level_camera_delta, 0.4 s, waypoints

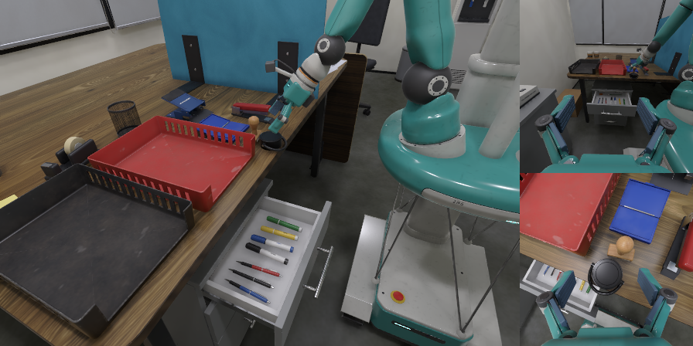R 20 358 704, -60 80 2, 3 0 100, 96. L 497 205 244, -92 7 37, 38 3 93, 96. Camera 1184, -2 61 79, 100 4 0

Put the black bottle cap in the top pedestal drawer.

R490557496 L500500500
